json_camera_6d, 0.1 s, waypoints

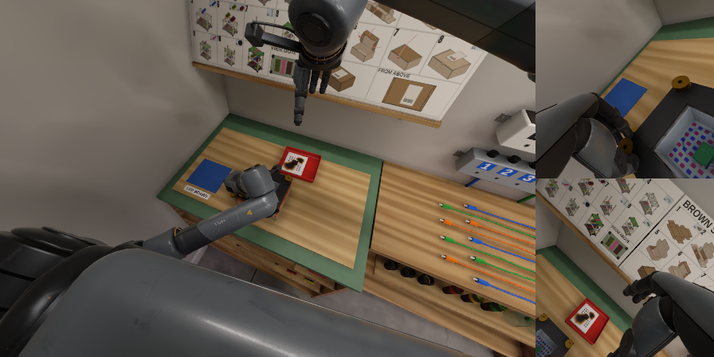R 78 -168 425, 0 56 83, 27 -80 54, 96, tips 17 -13 122, 29 106 123, 6 107 125, -18 107 121. L -93 46 705, 1 56 83, 76 54 -37, 22, tips 17 -26 124, 25 -64 125, 6 -65 124, -13 -41 67. Base. Head 16 56. Camera 712, 0 -56 -83
{"right": {"position": [0.078, -0.168, 0.425], "rotation": [-0.961, -0.228, 0.154, 0.275, -0.797, 0.538], "gripper": 0.096, "thumb": [0.017, -0.013, 0.122], "index": [0.029, 0.106, 0.123], "middle": [0.006, 0.107, 0.125], "ring": [-0.018, 0.107, 0.121]}, "left": {"position": [-0.093, 0.046, 0.705], "rotation": [0.654, -0.630, 0.418, 0.756, 0.538, -0.373], "gripper": 0.022, "thumb": [0.017, -0.026, 0.124], "index": [0.025, -0.064, 0.125], "middle": [0.006, -0.065, 0.124], "ring": [-0.013, -0.041, 0.067]}, "base": [0.000, 0.000, 0.000], "head": [0.279, 0.977]}

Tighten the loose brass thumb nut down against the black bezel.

{"right": {"position": [0.079, -0.169, 0.426], "rotation": [-0.961, -0.228, 0.154, 0.275, -0.797, 0.538], "gripper": 0.096, "thumb": [0.017, -0.013, 0.122], "index": [0.029, 0.106, 0.124], "middle": [0.006, 0.107, 0.125], "ring": [-0.018, 0.107, 0.121]}, "left": {"position": [-0.093, 0.046, 0.705], "rotation": [0.808, -0.492, 0.325, 0.590, 0.665, -0.459], "gripper": 0.004, "thumb": [0.018, -0.043, 0.119], "index": [0.025, -0.058, 0.122], "middle": [0.006, -0.059, 0.121], "ring": [-0.013, -0.041, 0.064]}, "base": [0.000, 0.000, 0.000], "head": [0.292, 0.973]}
